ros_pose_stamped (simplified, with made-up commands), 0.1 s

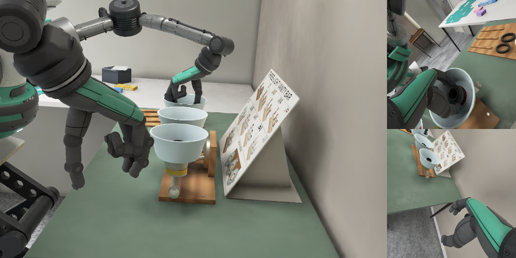R 424 -441 233, 1 -1 -100, 74 67 0, 62, tips 14 8 124, 23 85 125, 6 85 126, -10 40 66, -22 39 60. L 502 279 137, -1 0 -100, 95 -31 -1, 45, tips 16 -15 124, 24 -75 126, 6 -75 126, -10 -43 56, -22 -42 51. Base. Camera 534 -945 457, 0 95 -30, 100 2 6
right_pose: {position: {x: 0.4235, y: -0.4412, z: 0.2327}, orientation: {x: 0.405, y: 0.914, z: -0.004, w: 0.005}}
right_gripper: {position: 0.0617}
right_thumb: {thumb_x: 0.0144, thumb_y: 0.0084, thumb_z: 0.1244}
right_index: {index_x: 0.0234, index_y: 0.0848, index_z: 0.1254}
right_middle: {middle_x: 0.0060, middle_y: 0.0852, middle_z: 0.1258}
right_ring: {ring_x: -0.0101, ring_y: 0.0405, ring_z: 0.0658}
right_little: {little_x: -0.0216, little_y: 0.0391, little_z: 0.0597}
left_pose: {position: {x: 0.5025, y: 0.2786, z: 0.1373}, orientation: {x: -0.810, y: -0.586, z: 0.004, w: 0.002}}
left_gripper: {position: 0.0452}
left_thumb: {thumb_x: 0.0155, thumb_y: -0.0145, thumb_z: 0.1242}
left_index: {index_x: 0.0245, index_y: -0.0750, index_z: 0.1256}
left_middle: {middle_x: 0.0064, middle_y: -0.0745, middle_z: 0.1255}
left_ring: {ring_x: -0.0102, ring_y: -0.0428, ring_z: 0.0559}
left_little: {little_x: -0.0219, little_y: -0.0416, little_z: 0.0505}
base: {forward: 0.0000, left: 0.0000, turn_left: 0.000}

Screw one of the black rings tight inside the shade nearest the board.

right_pose: {position: {x: 0.4240, y: -0.4410, z: 0.2323}, orientation: {x: 0.405, y: 0.914, z: -0.004, w: 0.005}}
right_gripper: {position: 0.0618}
right_thumb: {thumb_x: 0.0145, thumb_y: 0.0085, thumb_z: 0.1244}
right_index: {index_x: 0.0234, index_y: 0.0850, index_z: 0.1253}
right_middle: {middle_x: 0.0060, middle_y: 0.0854, middle_z: 0.1258}
right_ring: {ring_x: -0.0102, ring_y: 0.0408, ring_z: 0.0652}
right_little: {little_x: -0.0206, little_y: 0.0394, little_z: 0.0599}
left_pose: {position: {x: 0.5027, y: 0.2785, z: 0.1377}, orientation: {x: -0.799, y: -0.602, z: 0.004, w: 0.002}}
left_gripper: {position: 0.0476}
left_thumb: {thumb_x: 0.0165, thumb_y: -0.0131, thumb_z: 0.1242}
left_index: {index_x: 0.0245, index_y: -0.0770, index_z: 0.1256}
left_middle: {middle_x: 0.0064, middle_y: -0.0761, middle_z: 0.1255}
left_ring: {ring_x: -0.0106, ring_y: -0.0423, ring_z: 0.0558}
left_little: {little_x: -0.0212, little_y: -0.0408, little_z: 0.0510}
base: {forward: -0.0001, left: -0.0002, turn_left: 0.000}
